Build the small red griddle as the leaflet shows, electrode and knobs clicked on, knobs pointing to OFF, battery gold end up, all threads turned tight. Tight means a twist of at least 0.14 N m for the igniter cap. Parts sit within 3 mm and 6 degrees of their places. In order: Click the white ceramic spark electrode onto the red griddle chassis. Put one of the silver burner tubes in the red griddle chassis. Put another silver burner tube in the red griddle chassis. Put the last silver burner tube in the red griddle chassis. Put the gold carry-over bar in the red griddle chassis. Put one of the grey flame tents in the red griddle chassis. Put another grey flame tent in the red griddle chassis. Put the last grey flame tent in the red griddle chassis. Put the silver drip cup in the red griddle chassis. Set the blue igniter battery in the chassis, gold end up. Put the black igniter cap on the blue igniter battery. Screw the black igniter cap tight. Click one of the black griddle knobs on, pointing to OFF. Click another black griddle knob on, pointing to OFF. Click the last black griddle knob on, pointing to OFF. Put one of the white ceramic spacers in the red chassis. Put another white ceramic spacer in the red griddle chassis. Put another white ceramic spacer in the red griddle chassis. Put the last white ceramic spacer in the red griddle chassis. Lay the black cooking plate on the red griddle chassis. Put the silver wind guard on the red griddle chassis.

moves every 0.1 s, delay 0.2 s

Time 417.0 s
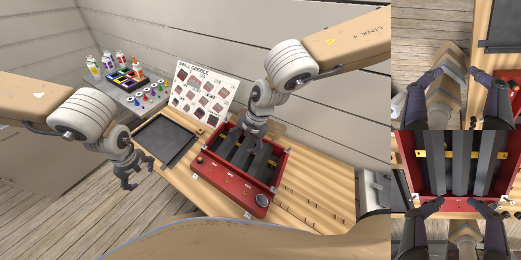C551 R548603317499600500590501457045t500469646i500530646e593505304 L454615291500600500558500582051t500534646i500466647e407521287

R518493499500460500500
R515493499500467500500
R508495499500481499500 L499498498
R502497498500493499500
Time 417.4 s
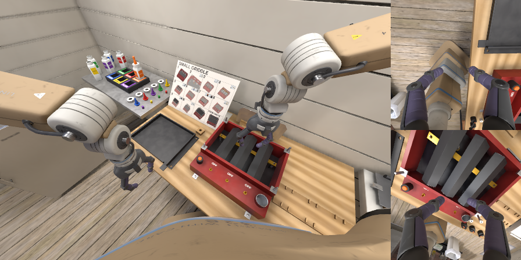C551 R555601317499600500600501509045t500469646i500530646e600505301 L453615291500600500558500582051t500534646i500466647e406521287

hold
R499499499
hold
hold
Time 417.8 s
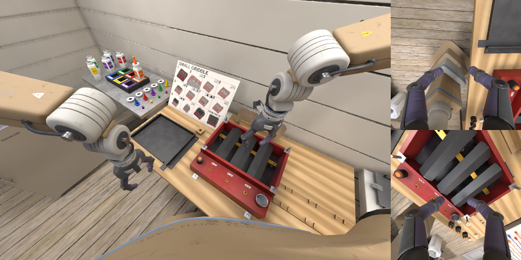C551 R556600317500600499599500515045t500469646i500530646e600505300 L453615291500600500558500582051t500534646i500466647e406521287

B497497493
B490491480
B480484463
B472478448
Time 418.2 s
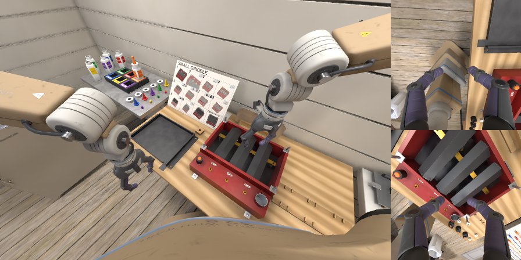C552 R556600317500600499599500515045t500469646i500530646e600505301 L454615290500600500557500582051t500534646i500466647e406520286

B466474437
B462472430
B461471427
B463471430
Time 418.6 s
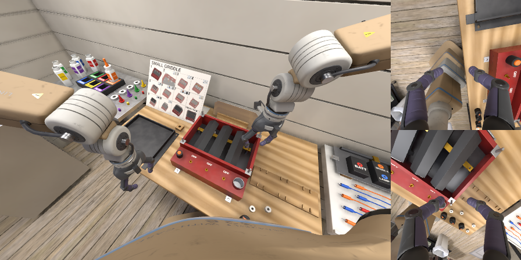C551 R556601317500600499599500515045t500469646i500530646e596505304 L453614290500600500558500582051t500534646i500466647e403520286

B467474439
R497499500500500500500 B473479450
R497498499 B481485464
B491492482
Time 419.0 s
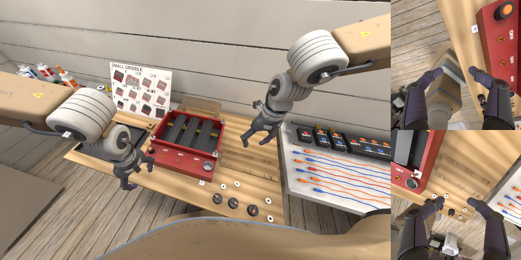C551 R555601318499600500599501515045t500469646i500530646e597505303 L453614291500600500558500582051t500534646i500466647e403521287

B496494489
B494488480
B488478464
B483468448
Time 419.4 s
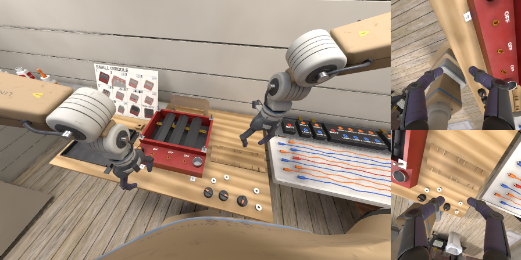C551 R556600317500600499599500515045t500469646i500530646e600505301 L454615290501600500557500582051t500534646i500466647e406521285

B480462438
B477458429
B476457428
B476458431
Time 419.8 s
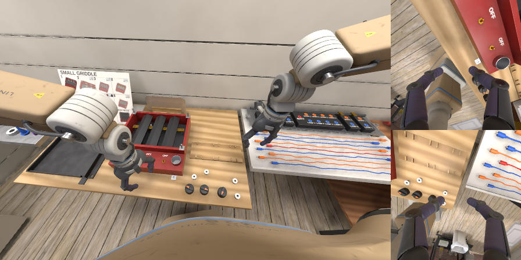C551 R555601317499600499599501515045t500469646i500530646e596505303 L453614290500600500558500582051t500534646i500466647e402520285

B479462438
B483470450
B488478464
B495489483
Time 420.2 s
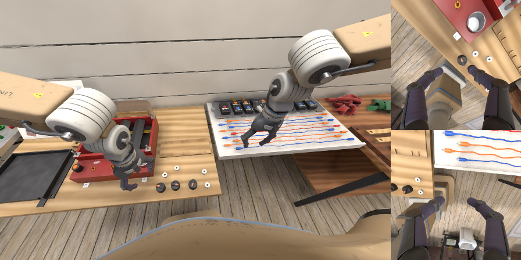C551 R555600317499600500599501515045t500469646i500530646e599505300 L453614290500600500558500582051t500534646i500466647e405521287

hold
hold
hold
hold
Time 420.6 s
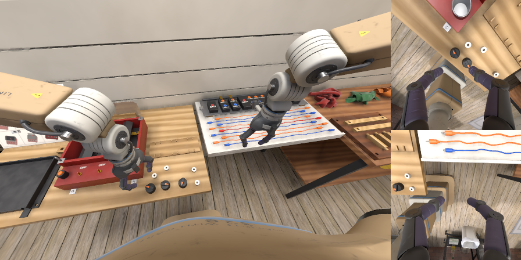C551 R555600318500600499599500515045t500469646i500530646e600505301 L453615291500600500557500582051t500534646i500466647e406521287

hold
hold
hold
hold
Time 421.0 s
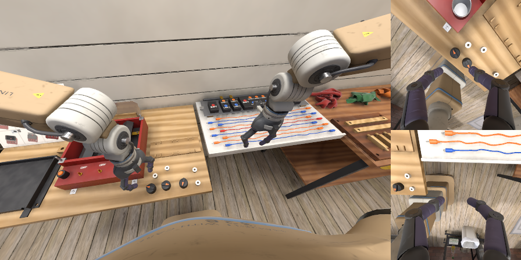C551 R556600317499600499599501515045t500469646i500530646e600505300 L453614291500600500558500582051t500534646i500466647e406521287

hold
hold
L499513498
L498528498
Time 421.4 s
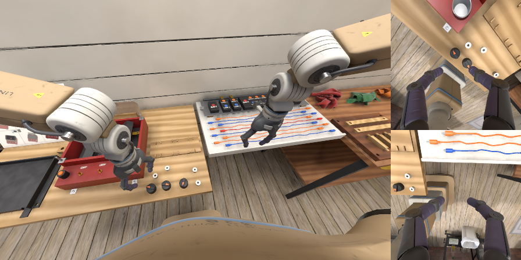C551 R556600317500600499599501515045t500469646i500530646e601505300 L453615291500600500558500582051t500534646i500466647e406521287

L497539498
L497541499
L498537499501499500500
L498527499
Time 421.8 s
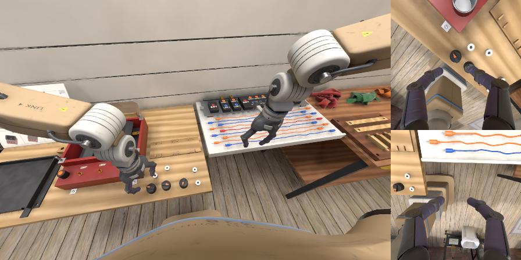C551 R556600317500600499599501515045t500469646i500530646e601505300 L453631290500600499557501582051t500534646i500466647e407532289

L499515498
hold
hold
hold
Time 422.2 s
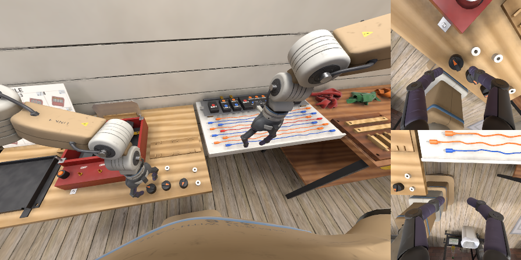C551 R556600317500600499599501515045t500469646i500530646e601505300 L452637290500600500557500582051t500534646i500466647e408538289

hold
L500506500
L500513500
L500517499500499499500
L500517499
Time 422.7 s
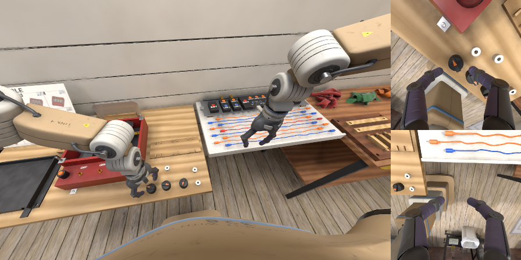C551 R556600317500600499599501515045t500469646i500530646e601505300 L452641291500600500557500582051t500534646i500466647e408540289

L499517499
L500516499
L499510499
hold
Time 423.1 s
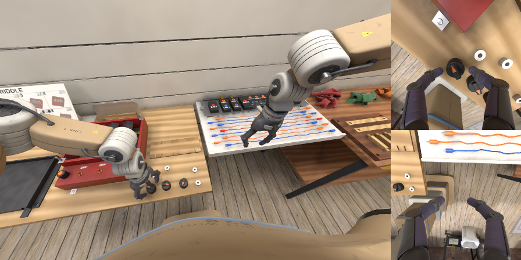C551 R556600317500600499599501515045t500469646i500530646e601505300 L453647291500600500556500583051t500534646i500466647e409546289

hold
hold
Lt500495500i500505500
hold
Lt500495500i500505500
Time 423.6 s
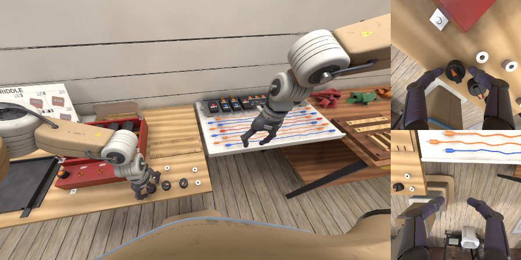C551 R556600317500600499599501515045t500469646i500530646e601505300 L452648291500600500556500583047t500532646i500468647e409547289

Lt500495500i500505500
Lt500495500i500505500
Lt500495500i500505500
Lt500495500i500505500
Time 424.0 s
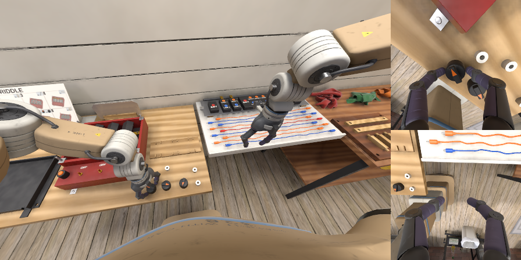C551 R556600317500600499599501515045t500469646i500530646e601505300 L452648291500600500556500583036t500526646i500473647e408547289

Lt500495499i500509498
Lt500485494i500523491
Lt500476490i500536483
Lt500474489i500538481
Lt500474489i500539481
